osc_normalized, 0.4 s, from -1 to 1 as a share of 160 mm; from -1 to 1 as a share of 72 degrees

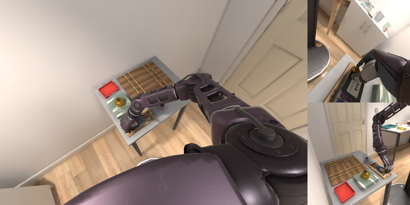R 363 11 823, 0 -1 -100, -30 95 -1, 12, tips 13 22 105, 12 57 106, 5 37 62, -8 34 56, -18 33 50. Base. Head -22 61. Camera 113 -26 1507, 46 -18 -87, -37 -93 0

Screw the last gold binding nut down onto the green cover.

[0.000, 0.005, 0.004, 0.010, 0.004, 0.221, 1.00, 0.001, 0.000, -0.006, -0.001, -0.016, -0.004, 0.000, 0.000, 0.000, 0.000, 0.000, 0.000, 0.000, 0.000, 0.000, 0.000, 0.000, 0.000, 0.000, 0.000]
